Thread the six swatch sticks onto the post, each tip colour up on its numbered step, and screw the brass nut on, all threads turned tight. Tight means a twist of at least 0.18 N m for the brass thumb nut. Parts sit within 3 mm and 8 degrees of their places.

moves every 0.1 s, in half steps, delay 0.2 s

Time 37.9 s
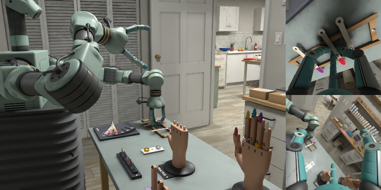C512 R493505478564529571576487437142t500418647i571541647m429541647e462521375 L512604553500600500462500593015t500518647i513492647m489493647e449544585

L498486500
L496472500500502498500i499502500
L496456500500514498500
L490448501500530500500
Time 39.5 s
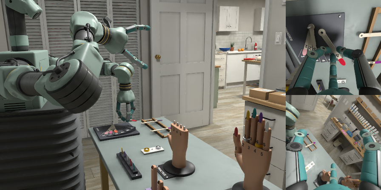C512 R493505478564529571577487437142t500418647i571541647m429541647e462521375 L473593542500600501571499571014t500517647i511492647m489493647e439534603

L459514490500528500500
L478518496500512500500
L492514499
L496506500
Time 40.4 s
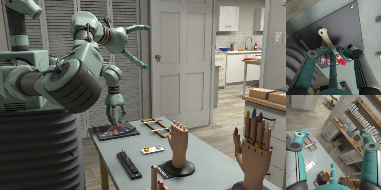C512 R493505478564529571577487437142t500418647i571541647m429541647e462521375 L461597539500600500588500548014t500517647i511492647m489493647e437536605

L498498498500502500500
L496498496500506500500
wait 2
L498500500
L498504500
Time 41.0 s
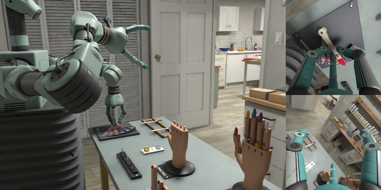C512 R493505478564529571576487437142t500418647i571541647m429541647e462521375 L461597539500600500589500546014t500517647i511492647m489493647e437535605

L498506502
L498506502
hold
hold
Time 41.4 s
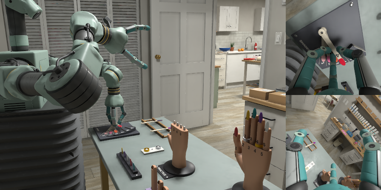C512 R493505478564529571576487437142t500418647i571541647m429541647e462521375 L461598539500600500589500546014t500517647i511492647m489493647e437536604

hold
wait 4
L498504500
L498508500
L498510500
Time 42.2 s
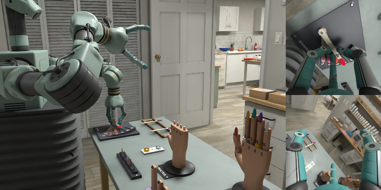C512 R493505478564529571576487437142t500418647i571541647m429541647e462521375 L461598539500600500589500546014t500517647i511492647m489493647e437536605

L498508500t500497499
Lt500499500i500501500m500501500
Lt500501500i501500500m499500500
Lt500502500i502499500m498499500
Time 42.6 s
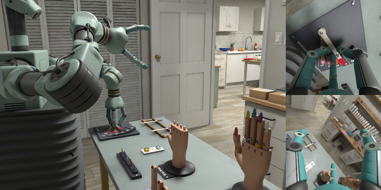C512 R493505478564529571576487437142t500418647i571541647m429541647e462521375 L461600539500600500589500546014t500518647i511492647m489493647e437538604

Lt500503500i503498500m497498500
L498498502t500504500i504498500m496497500
Lt500502500i505498500m494497500
Lt500500499
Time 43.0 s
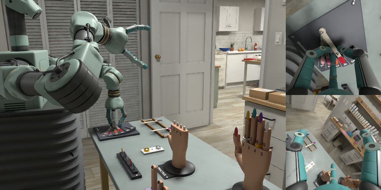C512 R493505478564529571576487437142t500418647i571541647m429541647e462521375 L461600539500600500589500546019t500521648i514491647m487491647e437538604

Lm497499500
Lm499500500
L498496500
L498484500500498500500
L500468500500492500500
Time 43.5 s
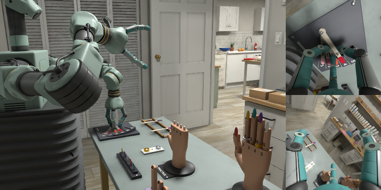C512 R493505478564529571576487437142t500418647i571541647m429541647e462521375 L461600539500600500589500546026t500521647i518489647m482489647e437538604

L518460498500472500500
L543462497500452498500
L575476492500434500500
L600488491500426500500
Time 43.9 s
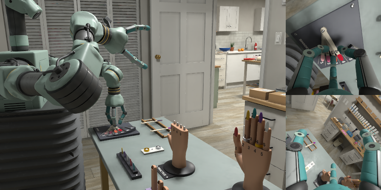C512 R493505478564529571576487437142t500418647i571541647m429541647e462521375 L462596539500600500586500551026t500521647i518489647m482489647e438536604

L612496490500422500500
L614498488500422498500
L614498488500422498500
L614498488500422498500
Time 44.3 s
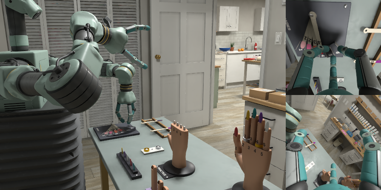C512 R493505478564529571576487437142t500418647i571541647m429541647e462521375 L479593537499600500555500584026t500521647i518489647m482489647e443536597

L616496490500420498500
L614496490500422498500
L606498491500426498500
L591500492500436498500
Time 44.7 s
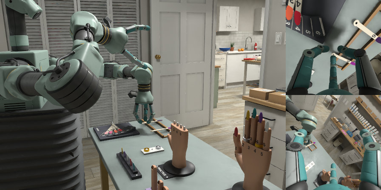C512 R493505478564529571576487437142t500418647i571541647m429541647e462521375 L501593535499600500507500600026t500521647i518489647m482489647e451537585

L563510497500456498500
L534520498500476498500
L514528501500490496500
L502528502
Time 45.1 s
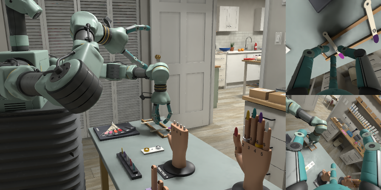C512 R493505478564529571576487437142t500418647i571541647m429541647e462520375 L518594533499600500466500594026t500521647i518489647m482489647e458537569

L498518502
hold
L498500500500500500500
hold
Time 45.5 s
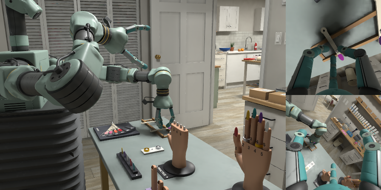C512 R493505478564529571576487437142t500418647i571541647m429541647e462520375 L520599533500600500462500593026t500521647i518489647m482489647e458540567

L496498502
hold
hold
hold
